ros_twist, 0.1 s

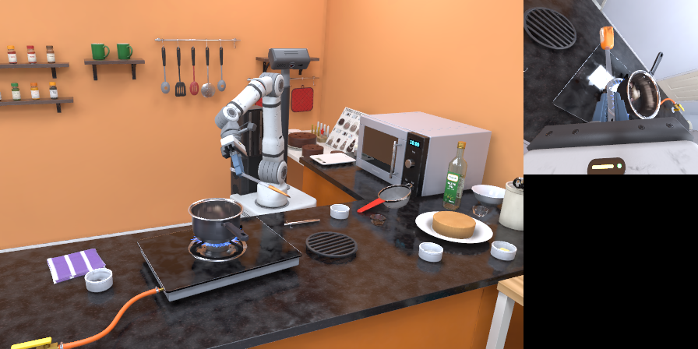R 422 -383 254, 70 -15 -70, 41 -71 57, 11. Base. Camera 1650 -1088 740, -79 51 -33, 54 84 2

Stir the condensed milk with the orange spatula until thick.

twist: {linear: {x: 0.066, y: -0.066, z: 0.144}, angular: {x: -0.90, y: 0.31, z: 0.82}}
gripper: {position: 0.000}
cmd_vel: {linear: {x: 0.000, y: 0.000}, angular: {z: 0.00}}
